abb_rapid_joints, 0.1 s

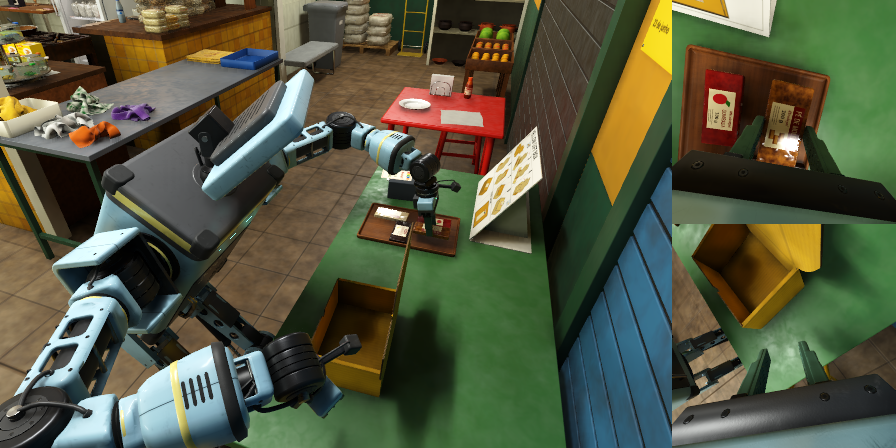R joints 144 66 -103 108 122 -76 -23, 478 -265 160, -2 46 -89, 88 -41 -23, 40. L joints 138 64 -113 88 92 -69 23, 588 453 58, 23 -1 -97, -1 -100 0, 55. Torso joints 317. Base. Camera 642 -661 810, -26 78 -57, 94 33 1
T_ROB_R: MoveAbsJ [144.0,65.6,-103.1,108.2,121.6,-76.0,-22.5], vmax, fine, tool0;
T_ROB_R: g_MoveTo 40.1;
T_ROB_L: MoveAbsJ [138.2,63.9,-112.7,87.6,92.2,-69.2,22.5], vmax, fine, tool0;
T_ROB_L: g_MoveTo 54.6;
Set_torso [316.8];
Set_base [0.0,0.0,0.0];

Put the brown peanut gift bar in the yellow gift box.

T_ROB_R: MoveAbsJ [144.2,65.6,-103.0,108.2,121.7,-76.2,-22.5], vmax, fine, tool0;
T_ROB_L: MoveAbsJ [145.1,63.7,-112.5,88.9,94.6,-75.6,23.6], vmax, fine, tool0;
T_ROB_L: g_MoveTo 48.7;
Set_torso [315.4];
Set_base [-0.1,0.0,0.0];
